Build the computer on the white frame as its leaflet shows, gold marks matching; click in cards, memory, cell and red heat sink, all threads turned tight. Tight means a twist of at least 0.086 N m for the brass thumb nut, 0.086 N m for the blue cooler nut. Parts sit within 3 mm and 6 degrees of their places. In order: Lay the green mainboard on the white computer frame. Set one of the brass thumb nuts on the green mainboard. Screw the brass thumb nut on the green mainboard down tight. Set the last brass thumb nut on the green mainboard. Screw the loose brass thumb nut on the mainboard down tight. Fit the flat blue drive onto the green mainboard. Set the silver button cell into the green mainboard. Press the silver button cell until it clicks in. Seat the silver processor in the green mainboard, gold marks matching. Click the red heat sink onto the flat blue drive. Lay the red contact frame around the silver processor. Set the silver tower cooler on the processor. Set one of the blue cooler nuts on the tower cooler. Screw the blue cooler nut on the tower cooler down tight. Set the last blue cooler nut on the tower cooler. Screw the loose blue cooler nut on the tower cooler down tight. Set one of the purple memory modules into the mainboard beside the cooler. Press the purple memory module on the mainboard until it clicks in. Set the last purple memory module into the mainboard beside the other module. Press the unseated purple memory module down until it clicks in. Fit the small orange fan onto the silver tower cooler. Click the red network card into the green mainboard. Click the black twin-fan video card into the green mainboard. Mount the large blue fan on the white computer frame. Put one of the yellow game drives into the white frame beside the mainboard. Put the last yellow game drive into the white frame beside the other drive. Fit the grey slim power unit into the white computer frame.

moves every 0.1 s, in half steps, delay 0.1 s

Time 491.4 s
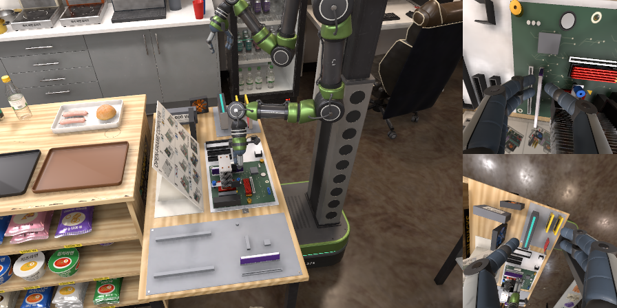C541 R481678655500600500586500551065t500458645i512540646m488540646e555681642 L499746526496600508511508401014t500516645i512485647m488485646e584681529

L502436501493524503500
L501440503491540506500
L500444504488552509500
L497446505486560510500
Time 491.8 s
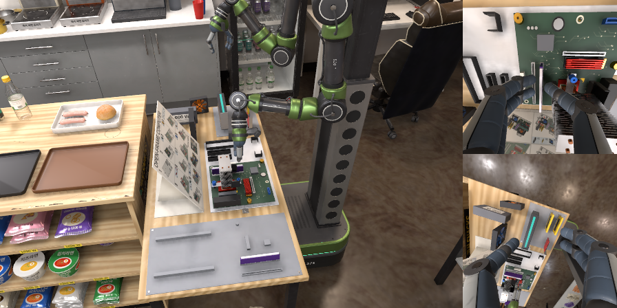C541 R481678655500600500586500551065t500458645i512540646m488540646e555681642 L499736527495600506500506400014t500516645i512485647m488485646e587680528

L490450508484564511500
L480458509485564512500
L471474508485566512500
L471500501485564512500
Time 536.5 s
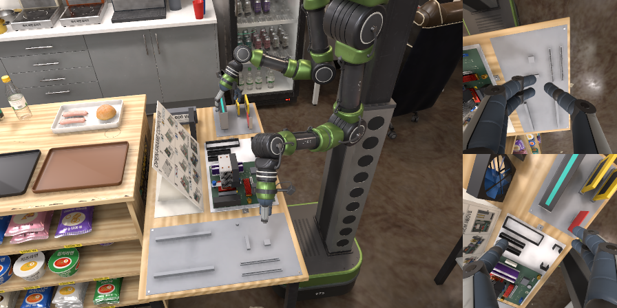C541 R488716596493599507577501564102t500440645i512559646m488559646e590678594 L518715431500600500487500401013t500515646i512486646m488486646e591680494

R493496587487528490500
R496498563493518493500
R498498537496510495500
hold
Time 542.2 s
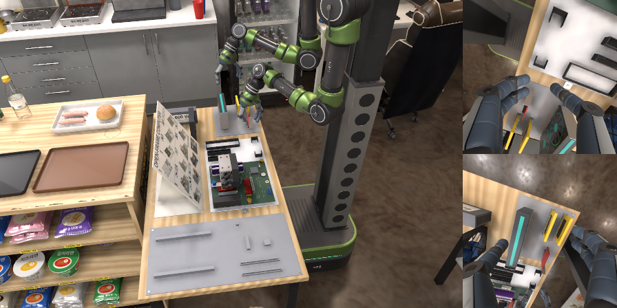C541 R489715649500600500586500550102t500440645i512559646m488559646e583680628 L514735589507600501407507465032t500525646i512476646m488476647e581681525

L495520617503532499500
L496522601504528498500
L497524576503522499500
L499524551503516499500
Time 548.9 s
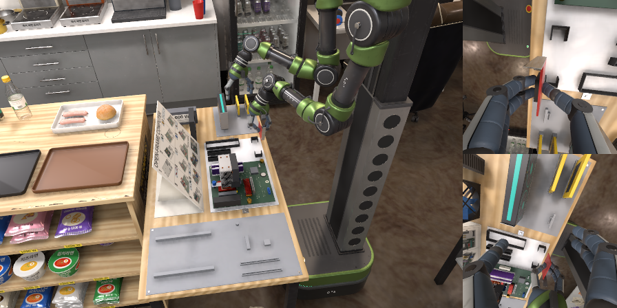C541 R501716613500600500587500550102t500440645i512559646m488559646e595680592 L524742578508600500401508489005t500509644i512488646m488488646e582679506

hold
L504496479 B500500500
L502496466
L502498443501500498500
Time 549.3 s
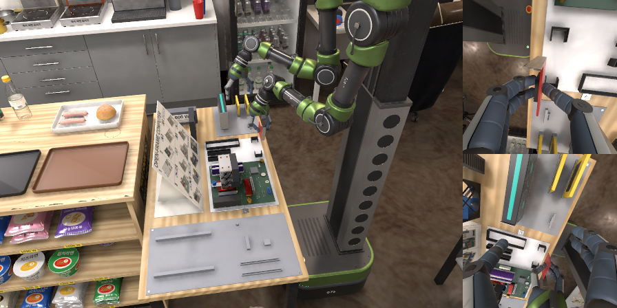C541 R501715612499600500586500550102t500440645i512559646m488559646e595680592 L524742577508600501401508489005t500509644i512488646m488488646e582679505

L504498420
L507500394499500497500
L507498378499500497500
L508498369500500496500
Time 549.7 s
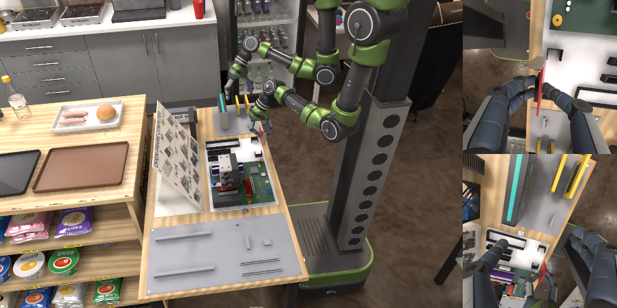C541 R501716613500600500586500550102t500440645i512559646m488559646e595680592 L525742566509600501401509489005t500509644i512488646m488488646e587681496

L507500366
L507500366499500497500
L507500366499500497500
L507500366499500497500
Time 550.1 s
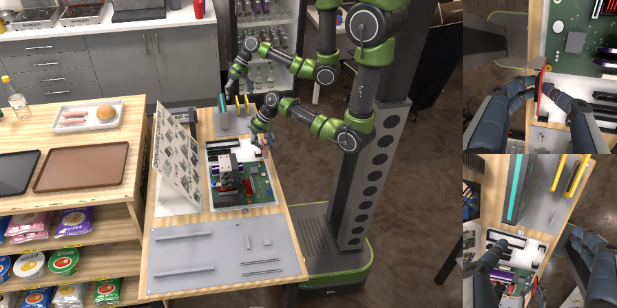C541 R501715613500600500586500550102t500440645i512559646m488559646e595680592 L526742543511599501401511489005t500509644i512488646m488488646e597681483

L507500366499500497500t500470481i500529484
L509500367499500497500
L508500369499500497500
L508502380499500497500
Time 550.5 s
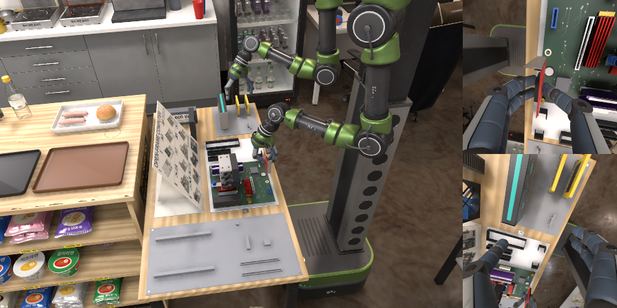C541 R501715613500600500586500550102t500440645i512559646m488559646e595680592 L527742521513599502402513489005t500510644i512488646m488488646e610679477

L505506397
L503512422498500499500
L504516444
L504518467498500499500
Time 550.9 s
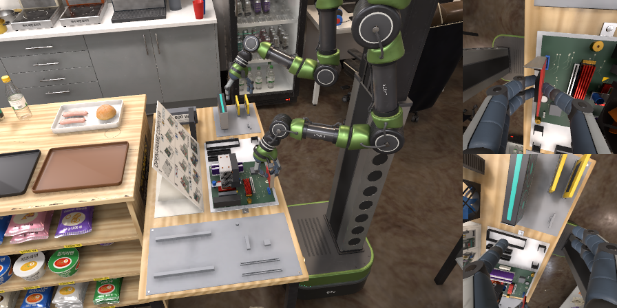C541 R501715613500600500586500550102t500440645i512559646m488559646e595680592 L528743503515599502402515489005t500510644i512488646m488488646e620677480

L503514480
hold
L502504497
hold
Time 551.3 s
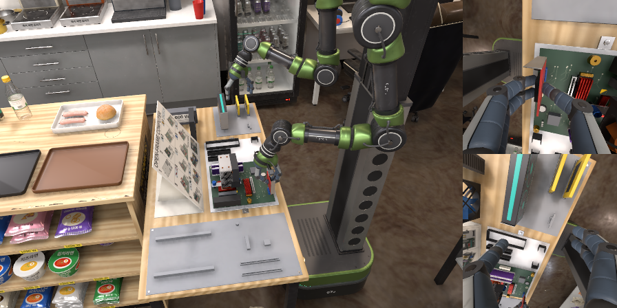C541 R501715613500600500586500550102t500440645i512559646m488559646e595680592 L528745498515599501402515489005t500510644i512488646m488488646e621677482

L502500501
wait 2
L500500500
L502502501499502502500t500470482m500530483
L502504501
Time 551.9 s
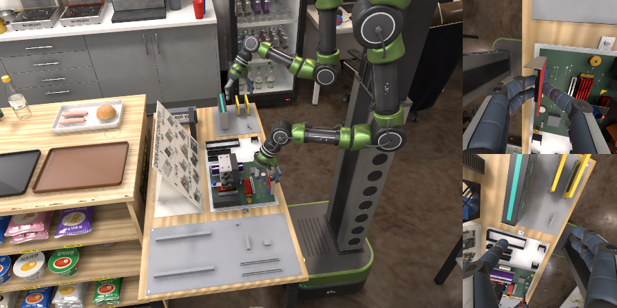C541 R501715613500600500586500550102t500440645i512559646m488559646e595680592 L528746498515599501402515489005t500510644i512488646m488488646e621677482

L503508499
L503510499499500502500
L503512499
L502510501
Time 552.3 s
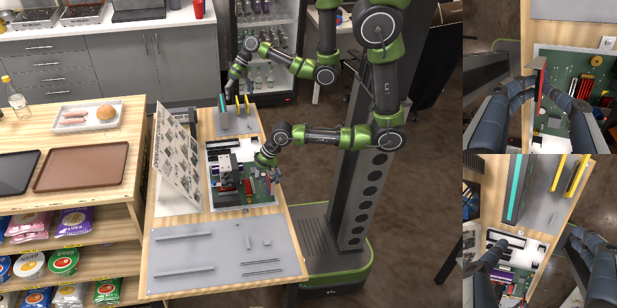C541 R501715613500600500586500550102t500440645i512559646m488559646e595680592 L528747498514599501402514489005t500510644i512488646m488488646e621677481

L500508500
hold
L500504500
L502504501
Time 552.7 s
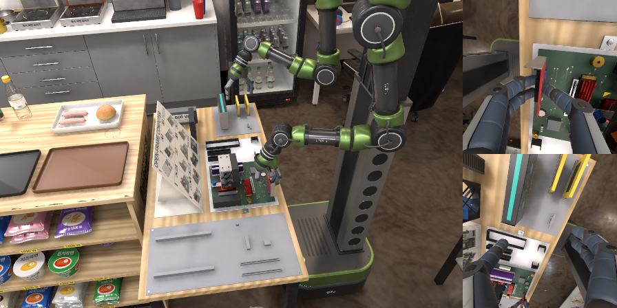C541 R501715613500600500586500550102t500440645i512559646m488559646e595680592 L528749498514599500402514489005t500510644i512488646m488488646e621677481

L503504499
L503506499
hold
L500500500
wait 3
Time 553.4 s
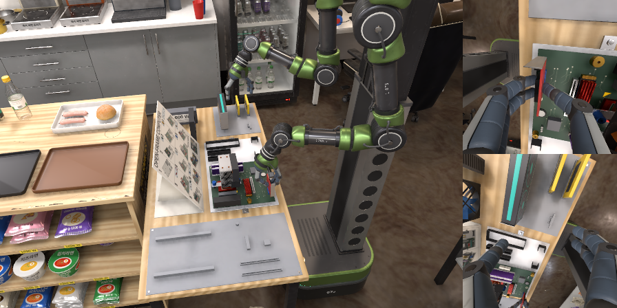C541 R501715613500600500586500550102t500440645i512559646m488559646e595680592 L528749498514599500402514489005t500510644i512488646m488488646e621677481

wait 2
L503504499
L504510500
L506514499
L507520500t500470483i500529483m500530482
L507524500
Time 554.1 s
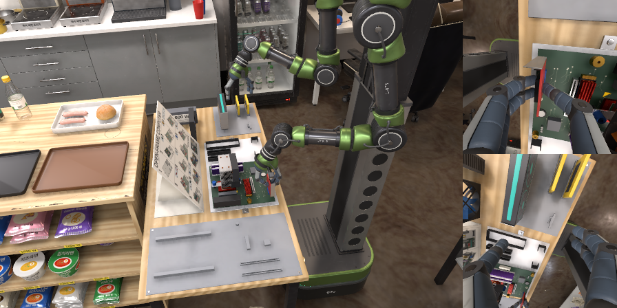C541 R501715613499600500586500550102t500440645i512559646m488559646e595680592 L528749498513599500401513489005t500510644i512488646m488488646e621677481

L508528498t500467478i500527486m500527486
L508528498
hold
hold
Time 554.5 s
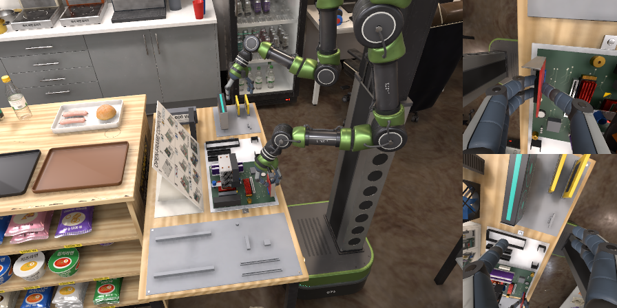C541 R502715613499600500586501550102t500440645i512559646m488559646e595680592 L528749498513599500401513489004t500508643i512487646m488488646e621677481

L507514500t500475485i500522490m500522490
L506504499t500491496i500508497m500508497
L503498499t500501500i500499500m500499500
L503494499t500502500i500498500m500498500
Lt500502500i500497500m500497500
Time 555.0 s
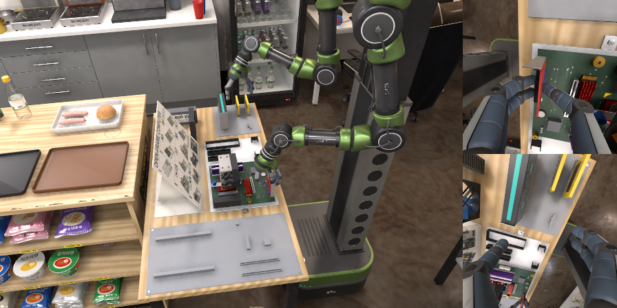C541 R501715613500600500586500550102t500440645i512559646m488559646e595680592 L528749498514599501402514489008t500511644i512486646m488486646e621677481

L502494501t500503500i500497500m500497500
L502486501t500507500i500496500m500496500
L502474501t500507501i500498500
L501458498i500498500
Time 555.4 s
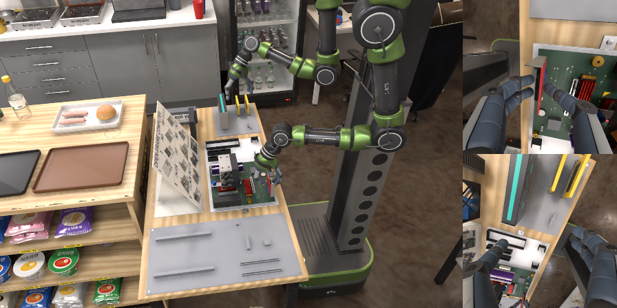C541 R501715613500600500586500550102t500440645i512559646m488559646e595680592 L528748498514599500402514489017t500516644i512482646m488482646e621677481

L501446498
L501442498
L502446501
L502458501
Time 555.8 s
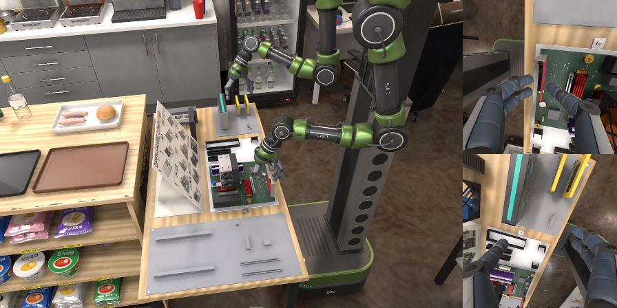C541 R501715613500600500586500550102t500440645i512559646m488559646e595680592 L528739498514599501402514489022t500520645i512481646m488481646e622676481

L502472501
L500484500
hold
hold
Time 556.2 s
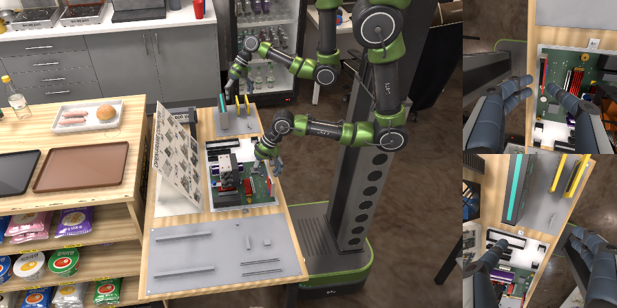C541 R501715613500600500586500550102t500440645i512559646m488559646e595680592 L528734498514599500402514489022t500520645i512481646m488481646e622676481

hold
B500499500
L503500499 B499493500
B498481500
B496468500
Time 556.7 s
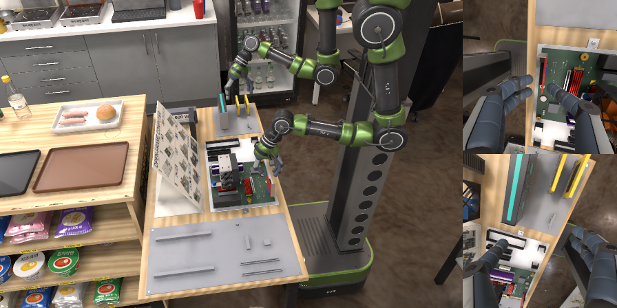C541 R501715613500600500586500550102t500440645i512559646m488559646e595680593 L528734499514599501402514489022t500520645i512481646m488481646e622676482

B494456500
B493447500
B492442500
B492441500
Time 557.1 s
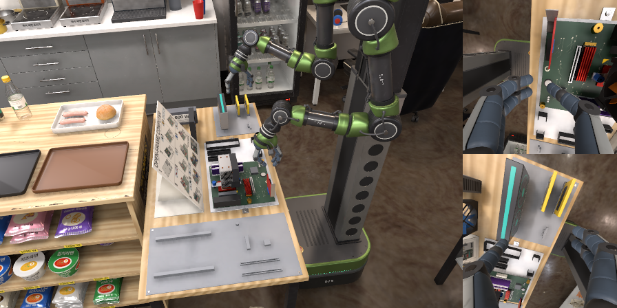C541 R502715631500600500587500550102t500440645i512559646m488559646e595680610 L528734516514599501402514489022t500520645i512481646m488481646e622676499

B492442500
B493447500
B494455500
B496466500
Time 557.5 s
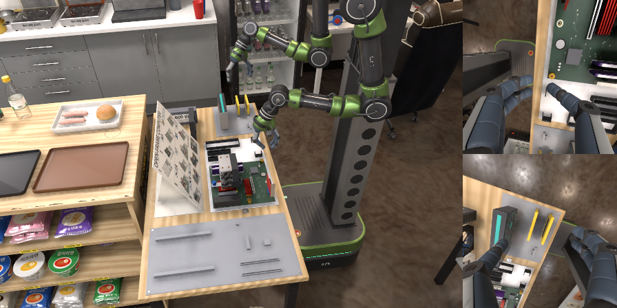C541 R502715657499600500586501550102t500440645i512559646m488559646e596680635 L529734542514599500402514489022t500520645i512481646m488481646e623676525

B497478500
B499491500
hold
hold
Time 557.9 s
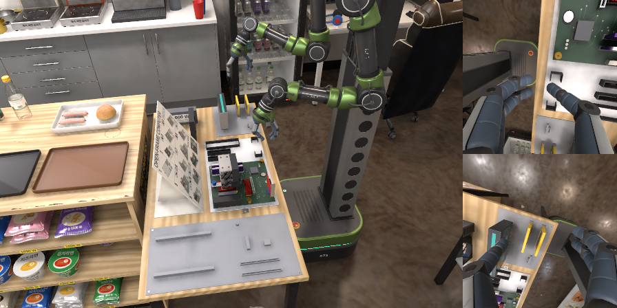C541 R502716668500600499586501550102t500440645i512559646m488559646e596680646 L529734553514599500402514489022t500520645i512481646m488481646e623676536

hold
hold
hold
hold
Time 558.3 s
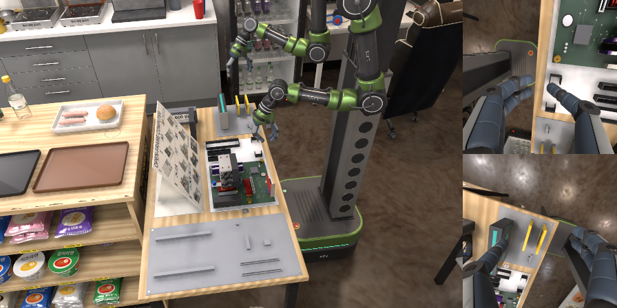C541 R502715666500600500586500550102t500440645i512559646m488559646e596680646 L529735551514599501402514489022t500520645i512481646m488481646e623676535

hold
L501500498
hold
hold
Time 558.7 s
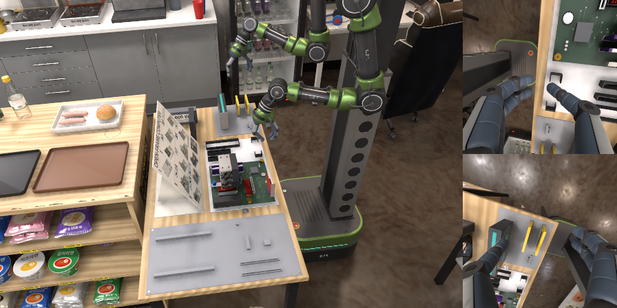C541 R502715667500600500586500550102t500440645i512559646m488559646e596680646 L529734552514599500402514489022t500520645i512481646m488481646e623676535

hold
hold
L499484506t500505500i500495500m500495500
L494470513t500514500i500487500m500487500
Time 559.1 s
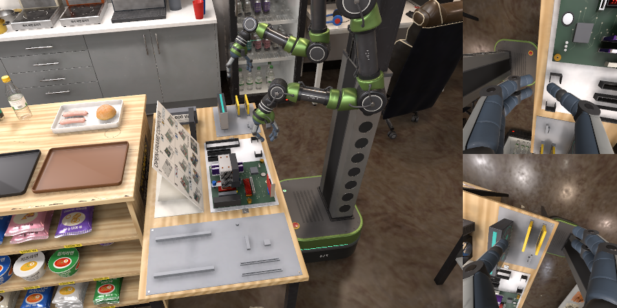C541 R502715667500600500586500550102t500440645i512559646m488559646e596680646 L529734552514599500402514489022t500520645i512481646m488481646e623676535

L480460532501500503500t500517500i500483500m500483500
L465460556t500513500
L448472581501500503500
L435482601501500503500
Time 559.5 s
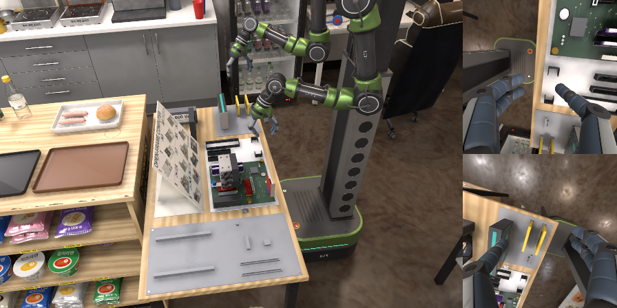C541 R502715667499600500586500550102t500440645i512559646m488559646e596680646 L526729556513599500401513489052t500535645i512466646m488466646e619677534

L429492611501500503500
L429496616500498504500
L429498616
L429498616500500504500
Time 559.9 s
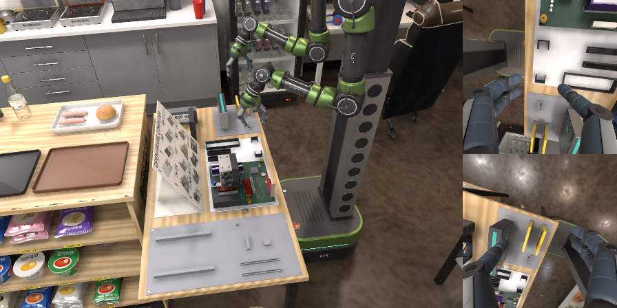C541 R502715667500600500586500550102t500440645i512559646m488559646e596680646 L515727574512599500401512489057t500537645i512463646m488464646e602681537

L429498616
L429498616501500506500
L429498616
L429498616
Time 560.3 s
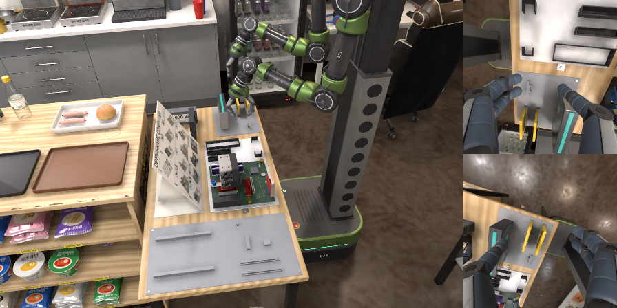C541 R502715667500600500586500550102t500440645i512559646m488559646e596680646 L502727593510600500401510489057t500537645i512463646m488464646e585681547

L429498616502500504500
L431498612501500506500
L437498602
L445500589
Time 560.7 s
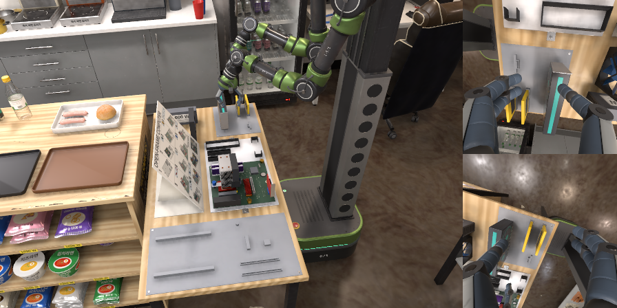C541 R502715667500600500586500550102t500440645i512559646m488559646e596680646 L489727613508600500401508489057t500537645i512463646m488464646e570676561

L458508568501498503500
L471514548
L483514527501500503500
L492512514
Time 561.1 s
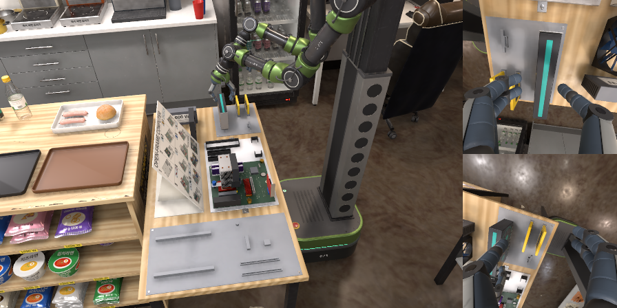C541 R502715667500600500586500550102t500440645i512559646m488559646e596680646 L481729626507600500401506488057t500537645i512463646m488464646e560670571

hold
hold
hold
hold
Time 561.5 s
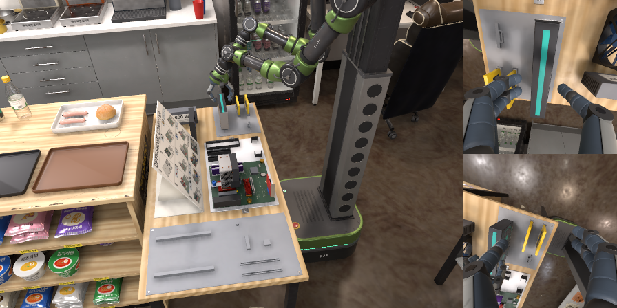C541 R502715667500600500586500550102t500440645i512559646m488559646e596680646 L480730628506600500401506488057t500537645i512463646m488464646e559669573

hold
L501508498
L501518498502500501500
L500530500
L500538500
L500538500
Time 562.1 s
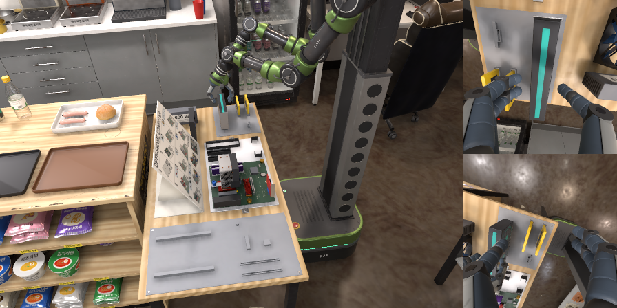C541 R502715667500600500586500550102t500440645i512559646m488559646e596680646 L479733628505600501401505489057t500537645i512463646m488464646e559669573

L503532499
L503522499
L503514499
hold
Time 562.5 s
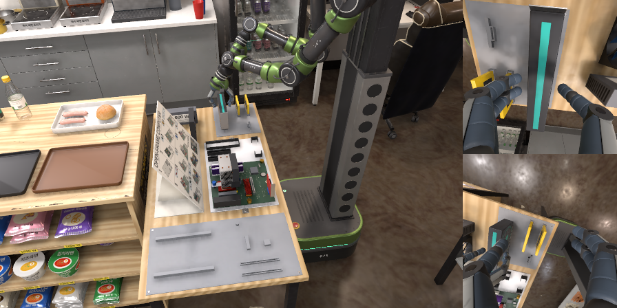C541 R502715667500600500586500550102t500440645i512559646m488559646e596680646 L479739628505600501401505488057t500537645i512463646m488464646e558668573

hold
hold
Lt500496500i500504500m500504500
Lt500488500i500512500m500512500
hold
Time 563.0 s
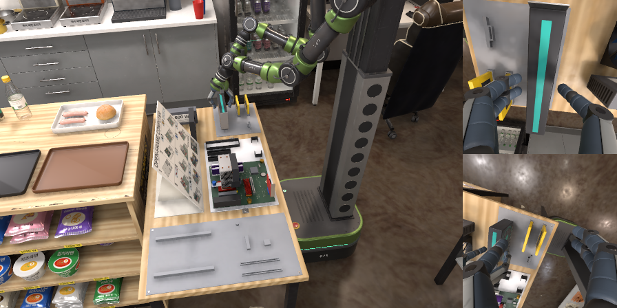C541 R502715667500600500586500550102t500440645i512559646m488559646e596680646 L479740628505600501401505488056t500537645i512464646m488464646e558668573

Lt500488500i500511500m500512500
Lt500497500i500502500m500503500
Lt500485495i500511497m500511497
Lt500472487i500521492m500521492
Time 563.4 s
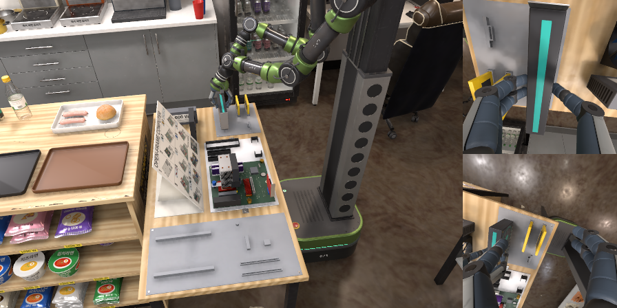C541 R502715667500600500586500550102t500440645i512559646m488559646e596680646 L479740628505600501401505489034t500526646i512475646m488475647e558668573

Lt500465481i500528489m500528488
Lt500467483
Lt500467483i500528489m500529488
hold
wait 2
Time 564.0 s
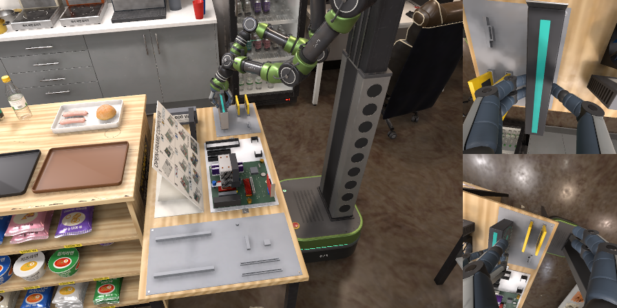C541 R502715667500600500586500550102t500440645i512559646m488559646e596680646 L479740628505600501401505489030t500522644i512476646m488476646e558668573

hold
L502496497
L502494497
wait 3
L501482498
L501464498
L501440498
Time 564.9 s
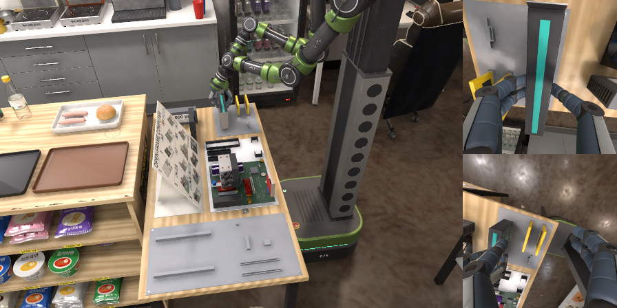C541 R502715667500600500586500550102t500440645i512559646m488559646e596680646 L479739628505600501401505489030t500522644i512476646m488476646e558668573

L503420499
L503396499
L503380499
L504372498
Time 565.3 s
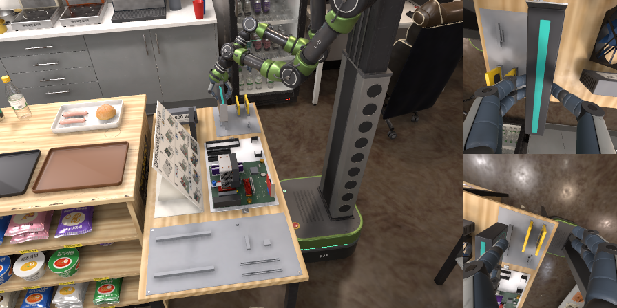C541 R502715667500600500586500550102t500440645i512559646m488559646e596680646 L479726628505600501401505488030t500522644i512476646m488476646e559669572

L504374498
L504388498
L503406499
L503432499
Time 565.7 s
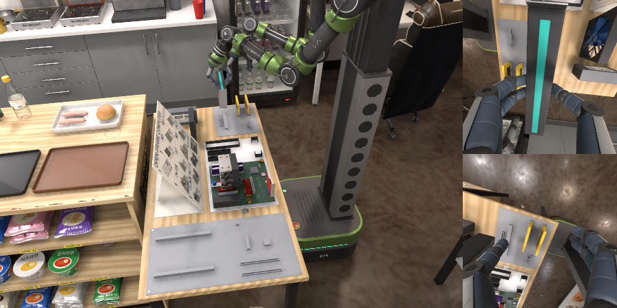C541 R502715667500600500586500550102t500440645i512559646m488559646e596680646 L479706628505600501401505488030t500522644i512476646m488476646e558668573

L501454498t500468484i500529488
L501474498
hold
hold
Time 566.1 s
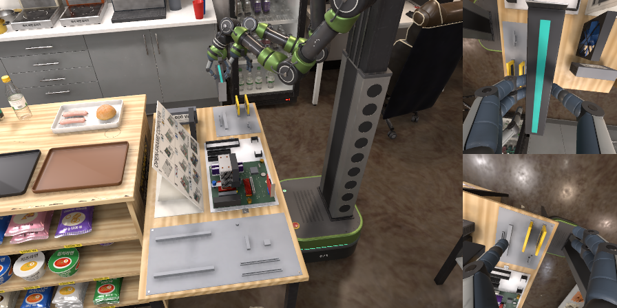C541 R502715667500600500586500550102t500440645i512559646m488559646e596680646 L479699628505600501401505488030t500522644i512476646m488476646e557667575

L504494498
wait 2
B500502500
B499509500
B498520500
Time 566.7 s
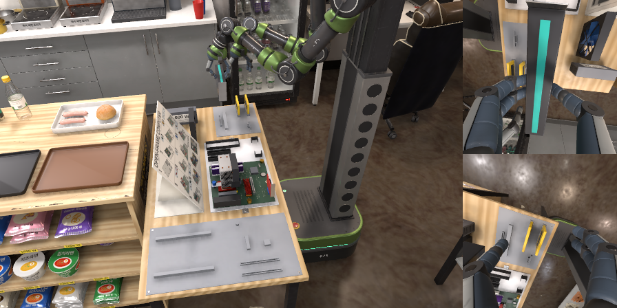C541 R502715667500600500586500550102t500440645i512559646m488559646e596680645 L479699628505600501401505488030t500522644i512476646m488476646e557667574

B497531500
B496541500
B495549500
B495556500
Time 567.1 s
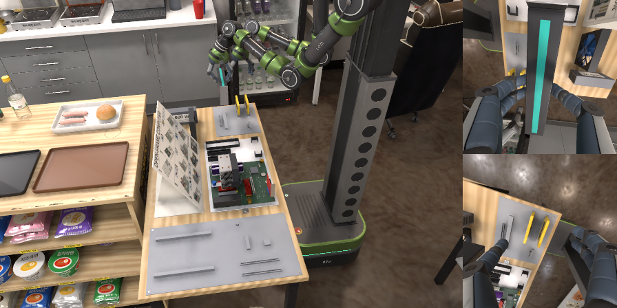C541 R505716655500600500586501550102t500440645i512559646m488559646e599680634 L482699617505600500401505489030t500522644i512476646m488476646e559667562

B494561500
B494565500
B493567500
B493568500
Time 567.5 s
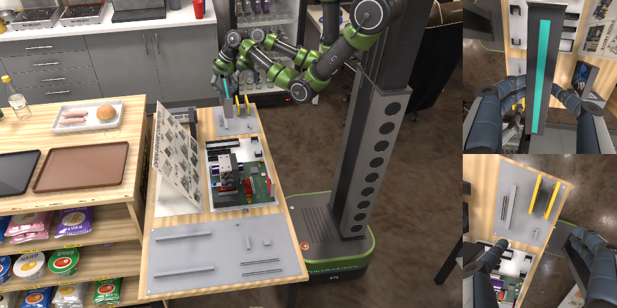C541 R510715629500600500586500550102t500440645i512559646m488559646e604680608 L487699590505600501401505488030t500522644i512476646m488476646e564667537

B493567500
B494564501
B495559501
Lt500468485m500530487 B495553500
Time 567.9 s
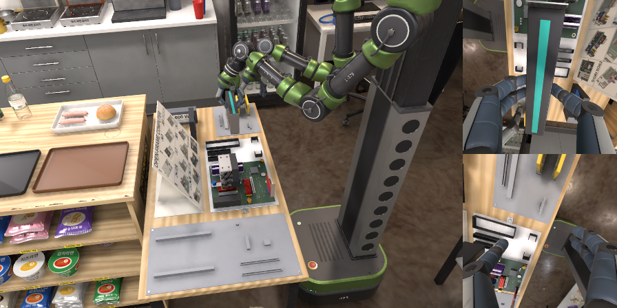C541 R516715601500600500586500550102t500440645i512559646m488559646e610680580 L494699562505600501401505488030t500522644i512476646m488476646e570667509

B496545500
B497536500
B498526500
B498516500
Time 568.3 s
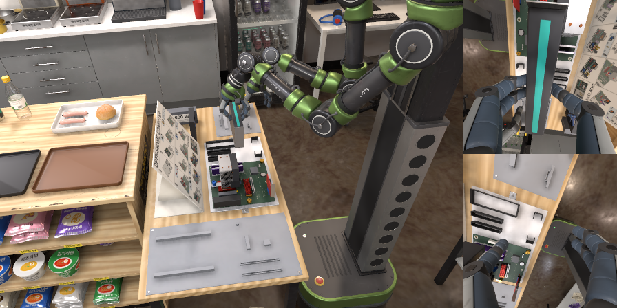C541 R520715580500600500586500550102t500440645i512559646m488559646e614680560 L497699541505600501401505488030t500523644i512476646m488476646e574667489

hold
hold
hold
hold
